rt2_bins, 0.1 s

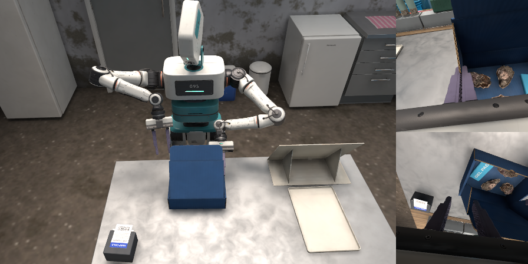R 446 -161 252, 54 9 -84, -16 99 1, 49. L 495 133 131, 88 0 -48, 1 -100 1, 2. Base. Camera 1534 21 1333, -75 0 -66, 1 100 -2

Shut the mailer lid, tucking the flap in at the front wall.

0 126 133 141 125 138 149 133 128 128 128 128 128 128 255 128 128 128
